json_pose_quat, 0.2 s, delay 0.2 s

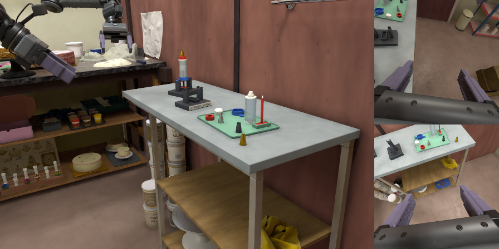R 168 -393 203, 72 -12 -68, -15 -99 2, 94. L 411 33 215, -19 -74 -64, -98 17 9, 94. Base. Camera 74 -1234 330, 42 85 -33, 89 -46 -4
{"right": {"position": [0.168, -0.393, 0.203], "rotation": [0.039, 0.914, -0.067, 0.398], "gripper": 0.094}, "left": {"position": [0.411, 0.033, 0.215], "rotation": [0.348, 0.598, -0.682, 0.238], "gripper": 0.094}, "base": [0.000, 0.000, 0.000]}

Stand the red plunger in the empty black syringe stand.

{"right": {"position": [0.168, -0.394, 0.203]}, "left": {"position": [0.411, 0.032, 0.215]}, "base": [0.018, -0.091, -0.048]}
